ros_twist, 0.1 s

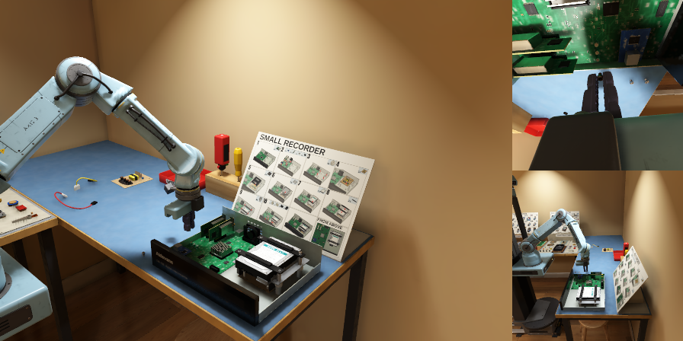R 569 -145 80, 1 -1 -100, -99 -13 -1, 8. Base. Camera -118 -935 656, 72 58 -37, 63 -78 2

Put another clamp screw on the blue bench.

twist: {linear: {x: -0.092, y: 0.182, z: -0.090}, angular: {x: 0.00, y: 0.00, z: 0.00}}
gripper: {position: 0.000}
cmd_vel: {linear: {x: 0.000, y: 0.000}, angular: {z: 0.00}}
